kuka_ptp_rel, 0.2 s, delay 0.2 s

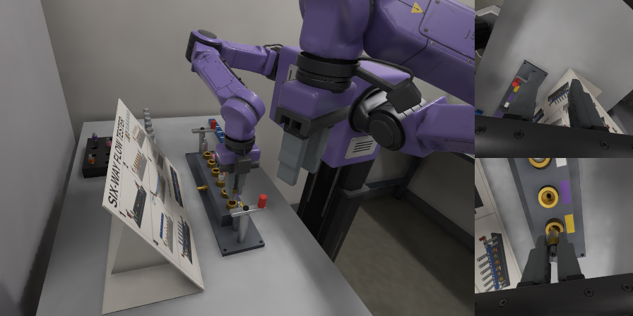R joints 101 1 80 94 -51 -95 35, 380 107 114, 0 0 -100, -100 9 0, 15. L joints 157 70 52 112 -12 -134 17, 400 331 330, 0 0 -100, 95 31 0, 41. Torso joints 764. Base. Camera 631 573 534, -40 -75 -53, -90 42 10

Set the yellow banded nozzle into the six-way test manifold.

R: PTP_REL {A1 -0.83, A2 -0.20, A3 -0.76, A4 0.01, A5 -1.30, A6 0.98, A7 -0.17}
R: GRIP(0.0)
L: PTP_REL {A1 0.01, A2 0.05, A3 -0.01, A4 0.00, A5 0.00, A6 -0.04, A7 -0.01}
